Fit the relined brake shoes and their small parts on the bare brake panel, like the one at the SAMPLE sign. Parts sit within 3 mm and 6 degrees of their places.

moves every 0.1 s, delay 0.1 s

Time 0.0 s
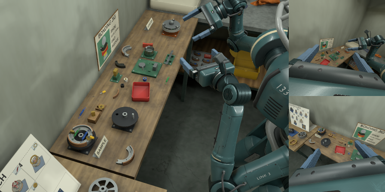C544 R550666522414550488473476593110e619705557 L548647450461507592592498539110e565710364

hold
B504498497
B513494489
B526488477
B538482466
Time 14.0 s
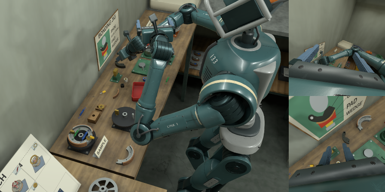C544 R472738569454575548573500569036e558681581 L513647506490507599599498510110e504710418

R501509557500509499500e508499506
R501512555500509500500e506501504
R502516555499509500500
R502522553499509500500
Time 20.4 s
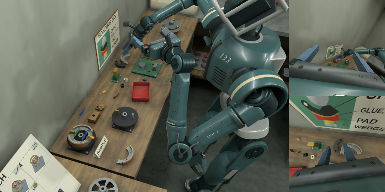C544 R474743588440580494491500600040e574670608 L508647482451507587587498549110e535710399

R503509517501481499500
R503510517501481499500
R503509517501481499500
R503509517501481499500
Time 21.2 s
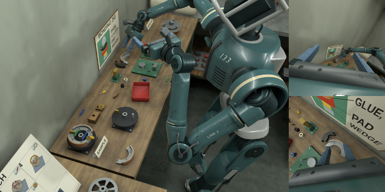C544 R476751603453582466442500581040e568672607 L508647482451507587587498549110e535710399

R502503505501494500500
hold
R499500500500499500500
hold
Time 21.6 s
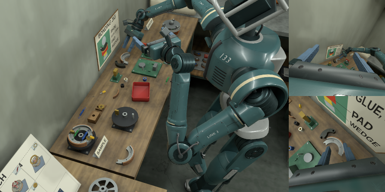C544 R477752605456582463436500576040e566673607 L508647482451507587587498549110e535710399

R500500500
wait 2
R496509502500499500500
R493518504500498500500
R492525504500498500500
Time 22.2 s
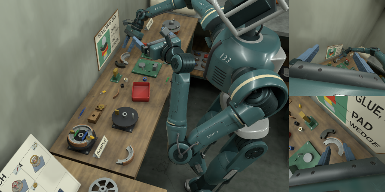C544 R476753605456582463435500576040e564674606 L508647482451507587587498549110e535710399

R494525503500498500500
R497521501e485508493
R499515501e491504495
R499507501
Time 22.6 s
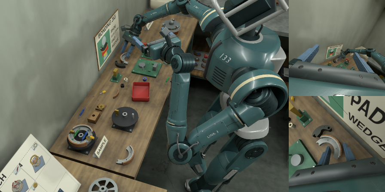C544 R474763606458582461433501574040e557679603 L508647482451507587587498549110e535710399

hold
R500501500
hold
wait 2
R500500500500500500475
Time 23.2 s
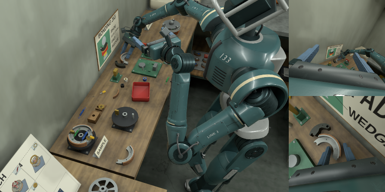C544 R473765606457582461433500574040e556680602 L508647482451507587587498549110e535710399

hold
hold
hold
hold
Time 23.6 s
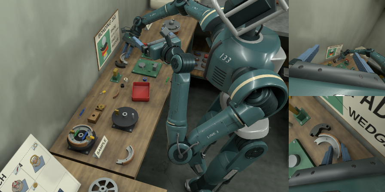C544 R473765606457582461433500574025e556680602 L508647482451507587587498549110e535710399

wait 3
R501487500
R500473497500499500500
R499462486500494500500
R499460472500488500500
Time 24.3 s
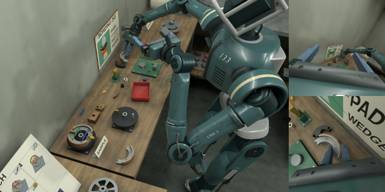C544 R474760606458582461433500574025e558677604 L508647482451507587587498549110e535710399

R499467460500485500500
R499475452499485500500
R499484447499485500500
R499488446499485500500
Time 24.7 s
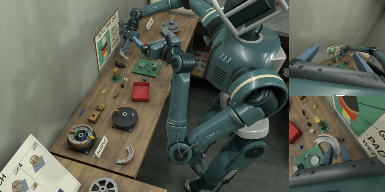C544 R473746591466582454420500560025e561673605 L508647482451507587587498549110e535710399

R499492444500484500500
R498494444500484500500
R498495445499485500500
R499496446499485500500e479500491
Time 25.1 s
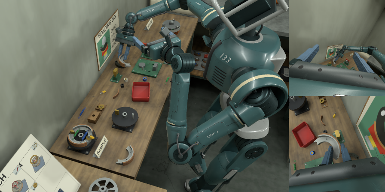C544 R473742567477582448408500540025e557673604 L508647482451507587587498549110e535710399

R500498446500485500500e474498488
R499499446500485500500e474501486
R499500446500485500500e472505483
R499500446499485500500e470506480
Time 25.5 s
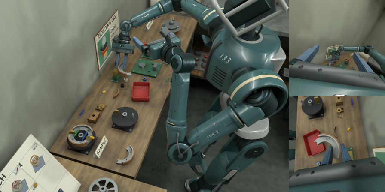C544 R472741545489582444402500519025e547673599 L508647482451507587587498549110e535710399

R499500445499485500500e468502477
R499500447500485500500e469502475
R499499446500485500500
R499499446500485500500
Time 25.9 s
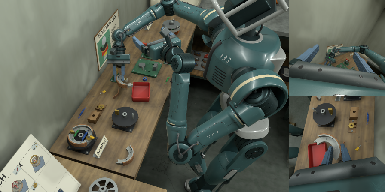C544 R472742522502582443400500497025e534675589 L508648482451507587587498549110e535710399

R499501447500485500500
R499501447500485500500
R499501447500486500500
R498501447500486500500
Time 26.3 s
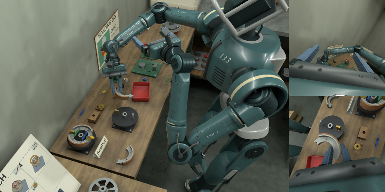C544 R472742499515582445403500475025e521678575 L508647482451507587587498549110e535710399

R498503447499485500500
R499504450499485500500
R499505460500489501500
R499504472500493501500
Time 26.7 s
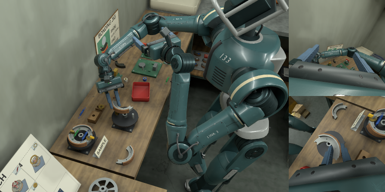C544 R472743477527582449411501455025e512681554 L508647482451507587587498549110e535710399

R500503486500496500500
R500501494
hold
hold
